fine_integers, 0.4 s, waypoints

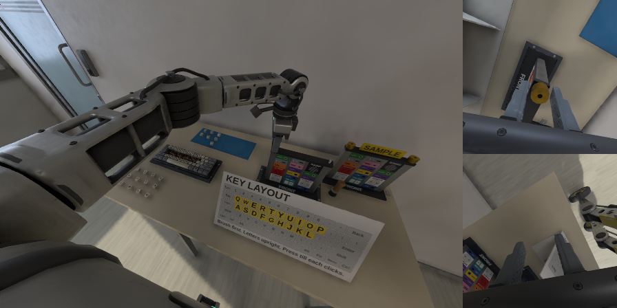R 300 -379 260, 0 0 -100, -94 35 0, 44. L 550 14 193, 0 0 -100, 99 13 0, 32. Base. Head 19 45. Camera 117 27 555, 67 23 -71, 33 -94 0
29990,-37909,26044,-17936,25787,-6,4382,55026,1416,19316,-20673,-23635,-9,3241,0,0,0,3333,7857

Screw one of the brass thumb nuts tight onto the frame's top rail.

29992,-37910,26043,-17936,25787,-7,4382,55029,1414,19343,-17011,-26394,-11,3241,-4,1,0,3330,7857
